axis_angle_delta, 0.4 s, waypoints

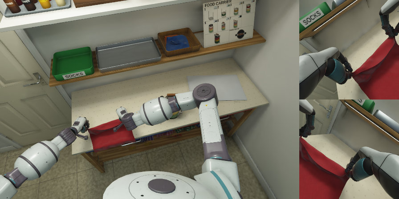R 693 77 942, 17 3 -98, 97 18 18, 0, tips 21 55 152, 31 64 154, 5 64 155. L 691 338 939, 17 -3 -98, -96 22 -17, 0, tips 20 -54 150, 30 -70 154, 6 -63 151. Base. Camera 46 22 2036, 57 -13 -81, -26 -97 -2

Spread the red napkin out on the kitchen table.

right position: -3.1 0.0 -1.5; rotation: -0.25 0.97 0.00 1.5; thumb: 0.4 2.3 -1.0; index: -0.2 -1.5 -0.6; middle: 0.1 -0.9 -0.5
left position: -3.1 0.0 -1.5; rotation: 0.24 0.97 0.00 1.4; thumb: 0.4 -1.6 -0.7; index: -0.1 1.7 -0.7; middle: 0.0 0.1 -0.1
base: 0.0 0.0 0.0
